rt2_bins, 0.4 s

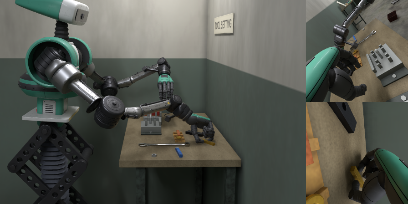R 645 -119 0, 30 -51 -81, 86 51 0, 11, tips 17 29 106, 18 65 107, 6 43 74, -10 41 66, -22 39 59. L 470 199 137, -1 -26 -97, 1 97 -26, 39, tips 15 -20 124, 21 -74 125, 4 -74 125, -12 -75 122, -27 -77 109. Base. Camera 374 -1639 442, 3 98 -17, 100 -3 0

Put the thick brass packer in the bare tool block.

0 125 129 131 128 129 130 223 128 128 128 128 129 129 128 128 128 128 128 128 128 128 128 128 128 128 128 128 128 150 128 128 128 128 128 128 128 128 128 128 128 128 128 128 128 128 128 128
